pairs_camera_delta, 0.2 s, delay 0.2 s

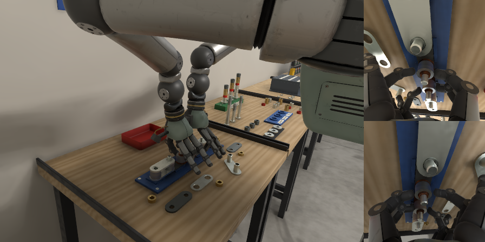R 35 105 809, -8 98 16, 91 13 -39, 36, tips 0 -29 129, 23 102 129, 0 25 130, -23 102 129. L 1 121 766, 14 90 42, -64 -24 73, 34, tips 0 26 129, 23 -99 132, 0 -25 131, -23 -103 129. Base. Camera 415, 6 -93 -36

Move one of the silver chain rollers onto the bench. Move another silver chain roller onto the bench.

R: position x=+0 y=+0 z=+0 rotation rx=+0.1 ry=+0.0 rz=+0.0 grip=-9 thumb thumb_x=+0 thumb_y=+0 thumb_z=+0 index index_x=+0 index_y=+0 index_z=+0 middle middle_x=+0 middle_y=-8 middle_z=+0 ring ring_x=+0 ring_y=+0 ring_z=+0 | L: position x=+0 y=+0 z=-1 rotation rx=+0.0 ry=+0.0 rz=+0.1 grip=-5 thumb thumb_x=+0 thumb_y=+2 thumb_z=+0 index index_x=+0 index_y=-4 index_z=-4 middle middle_x=+0 middle_y=+8 middle_z=+0 ring ring_x=+0 ring_y=+1 ring_z=+1 | base forward=+0 left=+0 turn_left=+0.0
